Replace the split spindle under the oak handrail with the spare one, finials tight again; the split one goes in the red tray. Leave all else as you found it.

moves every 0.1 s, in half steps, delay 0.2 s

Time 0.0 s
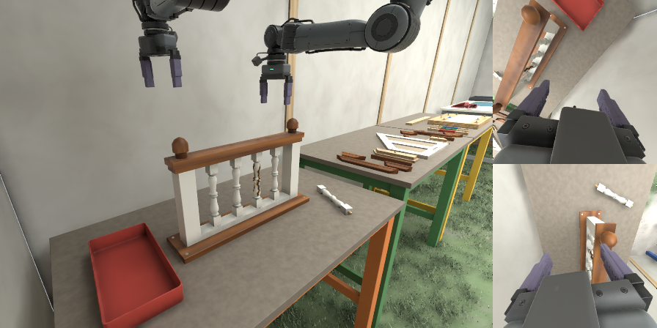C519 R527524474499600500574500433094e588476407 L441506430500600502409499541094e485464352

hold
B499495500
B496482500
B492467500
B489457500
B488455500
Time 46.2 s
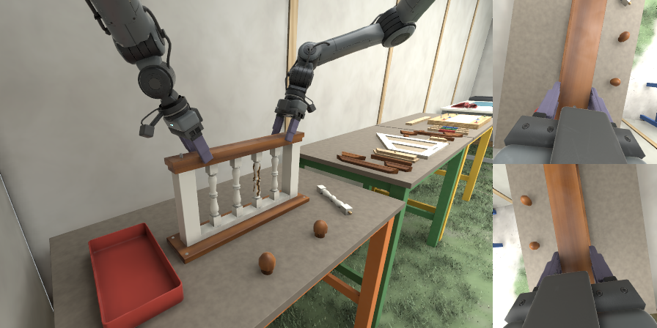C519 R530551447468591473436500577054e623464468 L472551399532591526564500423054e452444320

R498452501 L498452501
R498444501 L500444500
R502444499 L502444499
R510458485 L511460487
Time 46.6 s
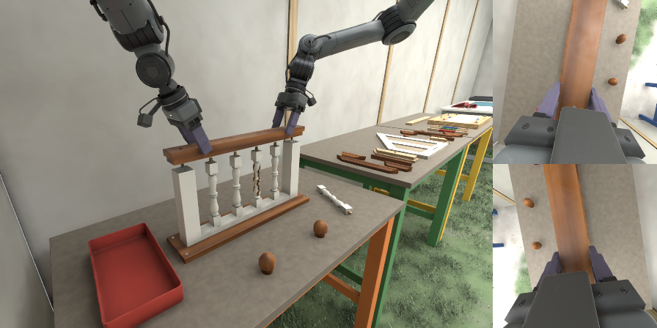C519 R530544447468591473436500577054e624462470 L472544399532591526564500423054e451440317

R523480467 L523480467
R541500440e537504497 L541500440
R552512423e545510492 L552514423
R556528418e544520486 L556530418
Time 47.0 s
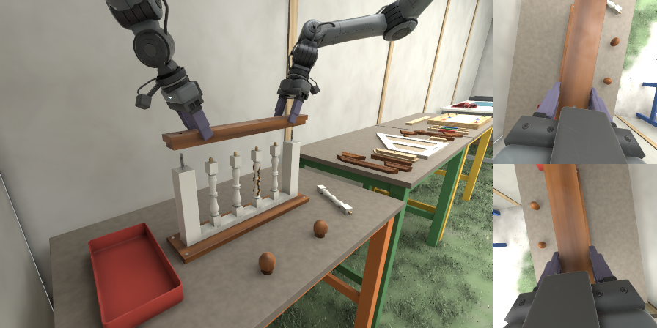C519 R532535444468591473436500577054e627460471 L474535395532591526564500423054e450436312

R551548426e541530479 L551548426
R537572446e529536473 L537572446
R522590468e516538471 L522592468
R510602485e505538470 L510602485
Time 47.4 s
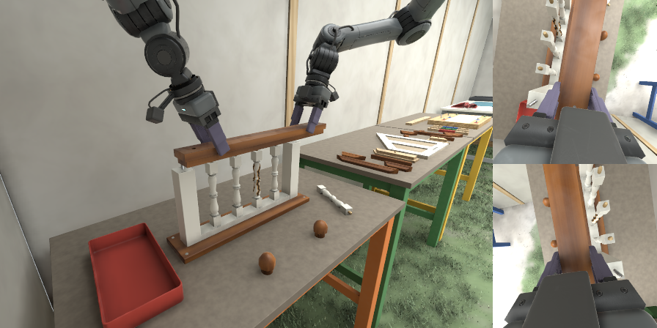C519 R544542427468591473436500577054e635464468 L486542379532591526564500423054e452437299

R503606494e493536470 L503604494
R501606497e486536469 L501606497
R502606499e481538467 L501606497
R502606499e474538464 L501606497
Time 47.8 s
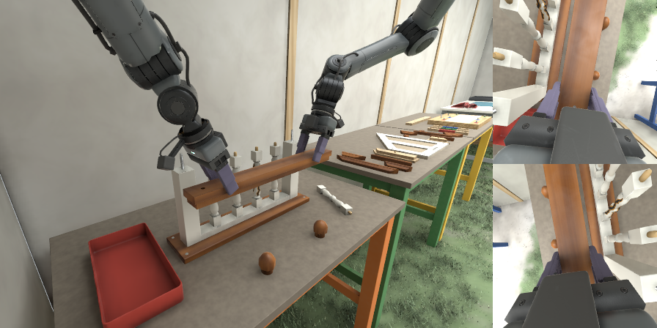C519 R547564422468591473436500577054e636472461 L489564374532591526564500423054e455447304

R504606498e467538463 L501604497
R502606499e460538458 L501604497
R502602499e453538454 L501602497
R502584499e455530458 L501586497
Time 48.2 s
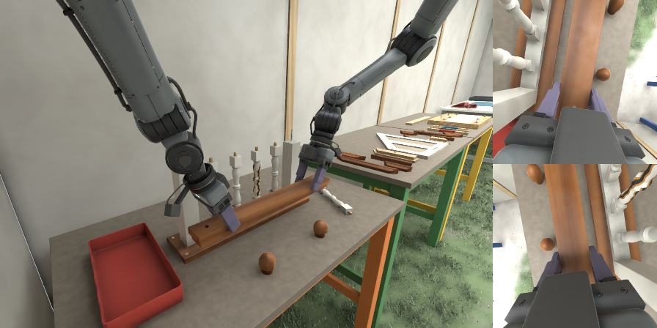C519 R548588422467590472436500577054e630481453 L489588373533591527564499423054e460461314

R502564499e461522464 L499564498
R500540500 L497540499
R498522501 L496522500
R498510501 L497510499
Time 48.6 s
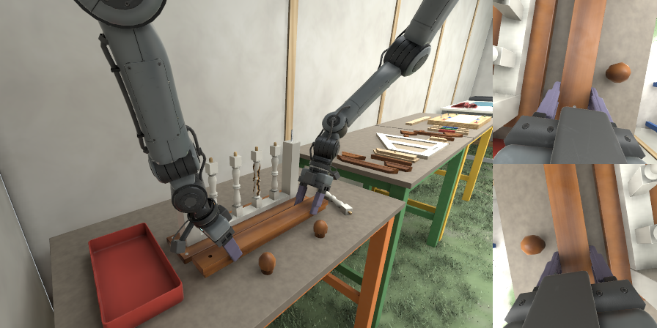C519 R548607421467590472436500577054e621488444 L490607373533590527564500423054e470475322

hold
hold
R501502502502500499520 L500502500499500503520
hold
hold
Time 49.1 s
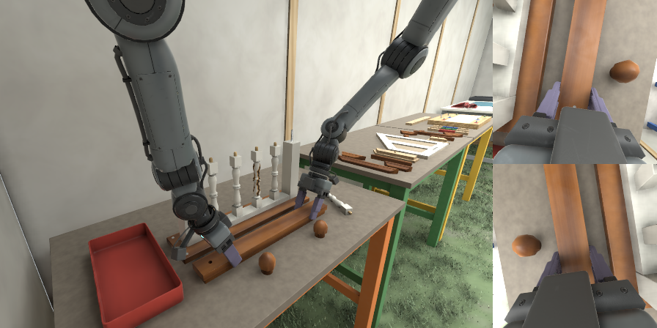C519 R548610421467590472436500577054e619489442 L490610373533590527564500423054e472477324

hold
hold
hold
R501500497
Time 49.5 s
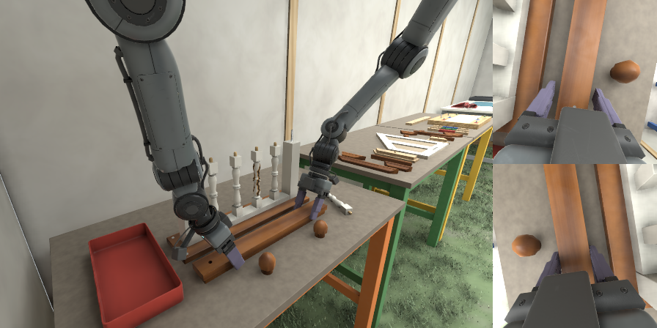C519 R548610421467590472436500577063e619489442 L490610373532591527564500423074e473477324

hold
hold
hold
R506480508 L493482495
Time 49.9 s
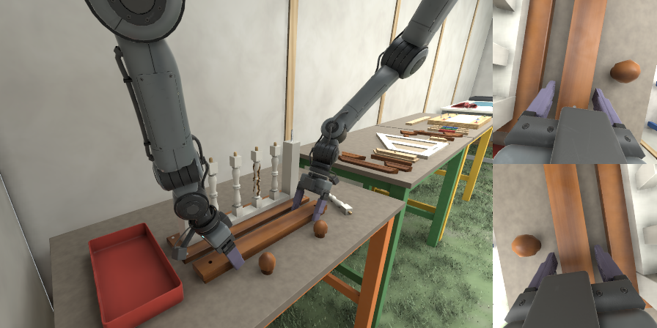C519 R548610421467590473436500577074e619489442 L490610373532591527564500423074e473477324

R516458514502500499482 L486462491500498500482
R534438521512492501500 L482436491501492502500
R547428521523480501500 L489418497502484504500e452440444
R559440514538466500500 L511418521506464508500e467452438
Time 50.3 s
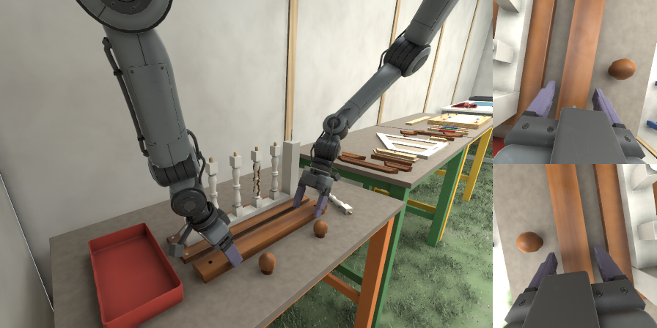C519 R550606423468591473436500577074e623487445 L488606372532591527564500423074e469474321

R563460508553454497500 L534426548511446512500e491478444
R569478502557448493500 L547432559515436510500e505498454
R566486501557448488500 L544432563518434509500e515512467
R564492505555448485500 L542432566524436508500e523526479
